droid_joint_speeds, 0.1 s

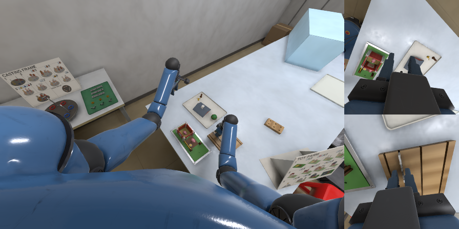R joints 5 11 83 0 -95 -51, 504 -254 62, 0 0 -100, 71 -70 0, 18. L joints -8 39 81 0 -113 79, 653 130 294, 12 -2 -99, 94 -33 12, 36. Torso joints 731. Base. Camera 97 16 893, 51 12 -85, 23 -97 0

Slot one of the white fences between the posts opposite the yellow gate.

[0.00, 0.04, -0.24, 0.00, 0.20, 0.00, 0.81, 0.00, 0.00, 0.00, 0.00, 0.00, 0.00, 0.61, 0.000, 0.000, 0.000, 0.00]
